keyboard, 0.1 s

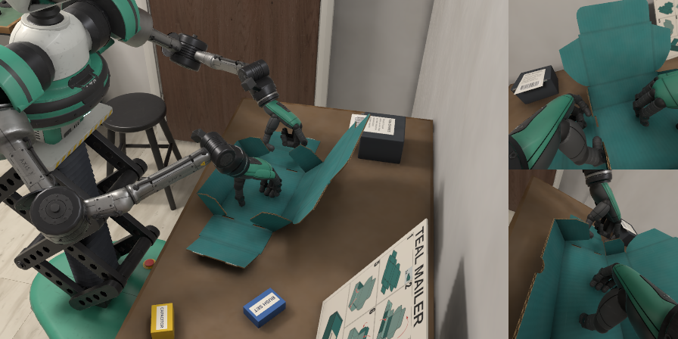R -17 844 952, 0 100 0, 77 0 64, 52, tips 15 10 124, 21 77 125, 4 78 125, -12 80 122, -28 82 109. L 54 819 1078, -14 88 -45, -95 0 30, 26, tips 17 -19 107, 16 -77 109, 6 -43 74, -10 -40 66, -22 -39 60. Base. Camera 861, -1 63 78, 100 2 0

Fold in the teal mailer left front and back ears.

R> x16 thumb 0 -1 0 L> d2 s5 z6 index 0 -1 1
